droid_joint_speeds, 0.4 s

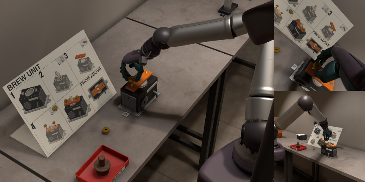R joints 47 51 71 98 -64 34 20, 605 65 158, 1 0 -100, 90 44 1, 18, tips 15 31 124, 24 65 125, 6 63 125, -10 43 56, -22 42 51. Torso joints 699. Base. Camera -381 792 1167, 60 -45 -66, -61 -79 0

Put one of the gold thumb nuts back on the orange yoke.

[0.01, 0.02, 0.02, -0.01, 0.02, 0.02, -0.05, 0.96, 0.000, -0.007, 0.003, 0.000, 0.004, 0.002, 0.000, 0.003, 0.002, 0.000, 0.000, 0.000, 0.000, 0.000, 0.000, 0.000, 0.000, 0.000, 0.000]
